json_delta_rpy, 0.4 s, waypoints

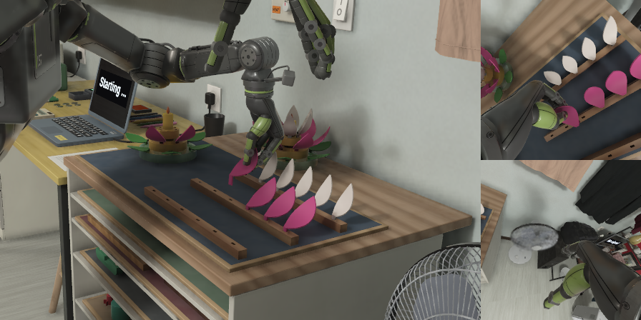R 422 -380 386, 0 -1 -100, 100 0 0, 96, tips 15 -12 123, 21 106 124, 4 106 125, -13 107 122, -28 104 102. L 469 186 96, -48 -27 -83, -73 -40 55, 0, tips 15 -40 124, 24 -52 125, 6 -51 125, -10 -40 60, -21 -40 55. Base. Camera 334 -1085 493, 9 95 -29, 100 -8 4

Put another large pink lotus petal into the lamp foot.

{"right": {"position": {"x": -0.2, "y": 1.1, "z": 0.3}, "rotation": {"roll": 0.3, "pitch": 0.2, "yaw": 0.0}}, "left": {"position": {"x": -14.5, "y": 71.4, "z": 10.0}, "rotation": {"roll": 1.0, "pitch": -1.3, "yaw": -4.2}, "thumb": {"thumb_x": 2.1, "thumb_y": -15.4, "thumb_z": -6.4}, "index": {"index_x": -2.4, "index_y": 7.8, "index_z": -2.7}, "middle": {"middle_x": -0.4, "middle_y": 7.1, "middle_z": -3.6}, "ring": {"ring_x": 0.0, "ring_y": -1.0, "ring_z": -3.0}, "little": {"little_x": -0.1, "little_y": -1.3, "little_z": -3.1}}, "base": {"forward": -0.1, "left": 0.0, "turn_left": 0.0}}
